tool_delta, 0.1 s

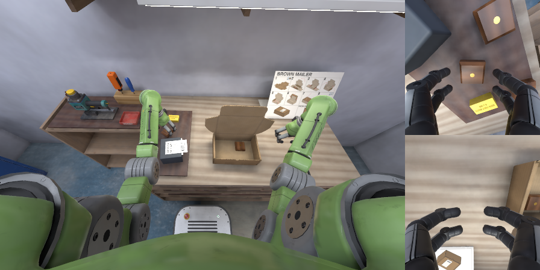R 447 605 367, 0 100 4, -100 0 0, 37, tips 18 -26 130, 18 26 130, -18 26 131, -18 -26 131. L -208 667 476, 5 99 9, -83 0 55, 78, tips 19 45 147, 18 -49 147, -18 -48 147, -18 49 147. Base. Head 0 57. Camera 729, 2 84 54, 100 -2 0

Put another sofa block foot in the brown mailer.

R500500500500500500500t500500500i500500500m500500500r500500499 L502500519500500500496t500500500i500504500m500505500r500496500 B500500500 E500500
